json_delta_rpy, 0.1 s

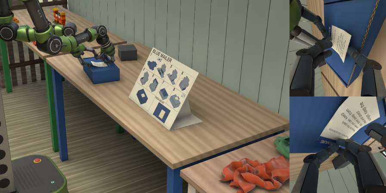R 601 -11 94, 22 54 -82, -50 78 38, 0, tips 0 -6 143, 12 6 145, -12 3 146. L 518 7 111, 76 -14 -63, -62 12 -77, 33, tips 0 30 147, 12 -20 146, -12 -20 147. Base. Camera -510 -2223 995, 48 77 -42, 85 -53 0

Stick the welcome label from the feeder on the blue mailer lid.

{"left": {"position": {"x": -4.2, "y": 0.9, "z": 1.2}, "rotation": {"roll": 0.3, "pitch": 1.2, "yaw": 0.0}, "grip": 0.23, "thumb": {"thumb_x": 0.0, "thumb_y": -1.3, "thumb_z": -0.2}}}
